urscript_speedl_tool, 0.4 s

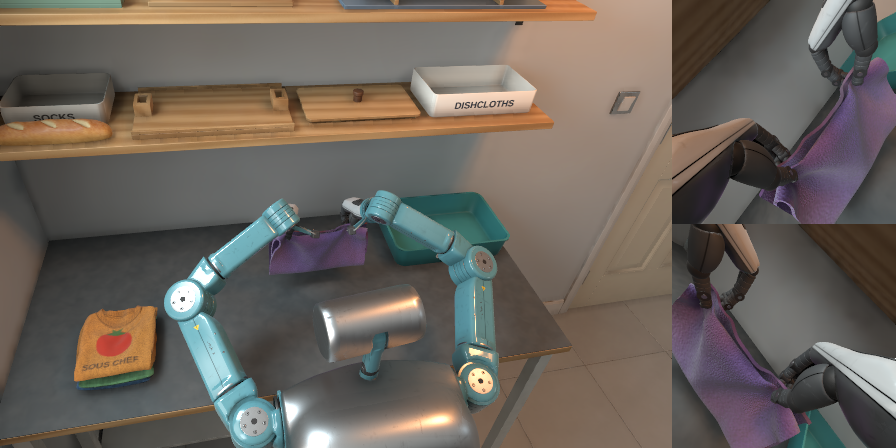R 101 925 1088, -4 98 19, -45 -19 87, 2, tips 17 44 124, 21 62 126, 4 61 124. L -69 925 1047, -4 98 18, -2 18 -98, 3, tips 16 -41 125, 22 -59 126, 4 -59 126. Base. Camera 1950, 4 64 77, 100 -7 0

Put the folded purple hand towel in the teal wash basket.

speedl(in_tool([-0.012, 0.042, -0.071, -0.02, 0.01, 0.00]), a=5) # right
rq_move(255) # right
set_thumb([0.000, 0.000, 0.000]) # right
set_index([0.000, 0.000, 0.000]) # right
set_middle([0.000, 0.000, 0.000]) # right
speedl(in_tool([-0.011, -0.043, -0.070, 0.02, -0.01, 0.00]), a=5) # left
rq_move(255) # left
set_thumb([0.000, 0.000, 0.000]) # left
set_index([0.000, 0.000, 0.000]) # left
set_middle([0.000, 0.000, 0.000]) # left
set_base([0.000, 0.000, 0.000])
